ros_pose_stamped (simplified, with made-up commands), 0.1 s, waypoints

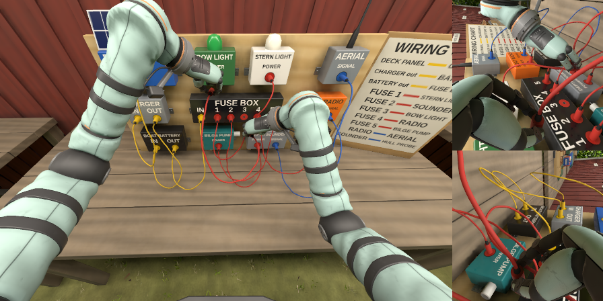R 580 -83 226, 65 0 -76, 1 100 0, 1, tips 11 30 103, 20 49 105, 6 38 53. L 578 40 370, 63 3 -77, -5 100 0, 1, tips 12 -30 104, 18 -49 106, 6 -38 52. Base. Head 0 36. Camera 154 0 560, 72 0 -70, 0 -100 0
right_pose: {position: {x: 0.5803, y: -0.0834, z: 0.2257}, orientation: {x: 0.003, y: 0.938, z: -0.001, w: 0.347}}
right_gripper: {position: 0.0007}
right_thumb: {thumb_x: 0.0110, thumb_y: 0.0299, thumb_z: 0.1035}
right_index: {index_x: 0.0198, index_y: 0.0486, index_z: 0.1051}
right_middle: {middle_x: 0.0058, middle_y: 0.0378, middle_z: 0.0529}
left_pose: {position: {x: 0.5778, y: 0.0399, z: 0.3704}, orientation: {x: -0.023, y: 0.942, z: 0.008, w: 0.336}}
left_gripper: {position: 0.0012}
left_thumb: {thumb_x: 0.0124, thumb_y: -0.0296, thumb_z: 0.1035}
left_index: {index_x: 0.0178, index_y: -0.0492, index_z: 0.1057}
left_middle: {middle_x: 0.0057, middle_y: -0.0375, middle_z: 0.0524}
base: {forward: 0.0000, left: 0.0000, turn_left: 0.000}
head: {pan: -0.002, tilt: 0.631}

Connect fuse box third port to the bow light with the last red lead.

right_pose: {position: {x: 0.6035, y: -0.0715, z: 0.2265}, orientation: {x: -0.009, y: 0.936, z: 0.005, w: 0.352}}
right_gripper: {position: 0.0000}
right_thumb: {thumb_x: 0.0143, thumb_y: 0.0481, thumb_z: 0.0961}
right_index: {index_x: 0.0162, index_y: 0.0311, index_z: 0.0969}
right_middle: {middle_x: 0.0058, middle_y: 0.0379, middle_z: 0.0529}
left_pose: {position: {x: 0.6017, y: 0.0292, z: 0.3709}, orientation: {x: -0.009, y: 0.941, z: 0.003, w: 0.340}}
left_gripper: {position: 0.0000}
left_thumb: {thumb_x: 0.0166, thumb_y: -0.0480, thumb_z: 0.0963}
left_index: {index_x: 0.0174, index_y: -0.0294, index_z: 0.0967}
left_middle: {middle_x: 0.0057, middle_y: -0.0375, middle_z: 0.0531}
base: {forward: 0.0005, left: -0.0001, turn_left: 0.000}
head: {pan: -0.005, tilt: 0.628}
